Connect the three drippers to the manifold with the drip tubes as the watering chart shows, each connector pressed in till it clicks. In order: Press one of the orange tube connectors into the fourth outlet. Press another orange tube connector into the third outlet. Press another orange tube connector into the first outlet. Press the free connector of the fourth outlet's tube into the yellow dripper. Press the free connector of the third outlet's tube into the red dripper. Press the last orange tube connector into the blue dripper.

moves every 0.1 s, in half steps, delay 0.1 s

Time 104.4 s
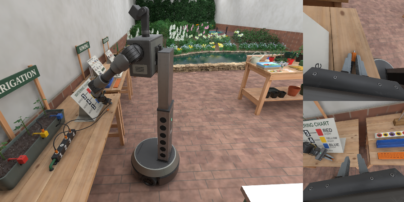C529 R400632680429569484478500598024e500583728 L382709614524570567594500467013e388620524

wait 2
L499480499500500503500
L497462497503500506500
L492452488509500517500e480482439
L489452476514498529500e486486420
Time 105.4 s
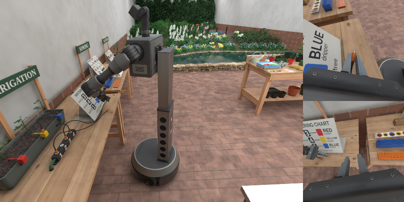C529 R400632680429569484478500598024e500583728 L377693606503566575590530470013e385615503

L466440410503496538500
L464442403502496537500e512462395
L465446398500496535500e516458399
L464450394497496536500e522458401
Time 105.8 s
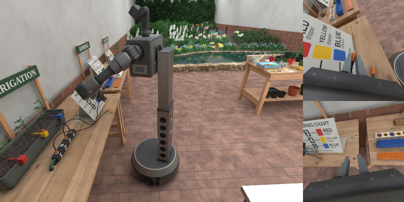C529 R400632680429569484478500598024e500583728 L370681587484563576580553473013e386609481

L464452394495496533500e528458407
L464456394493496531500e533458413
L462458393492494530500e537456417
L462462390490494529500e539454422
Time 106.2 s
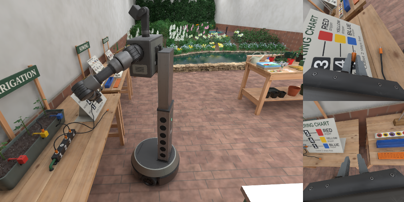C529 R400632680429569484478500598024e500583728 L363672566467560573567569473013e391600462

L464464391489494527500
L464466391487496526500
L463468389486496525500
L462470387484494523500
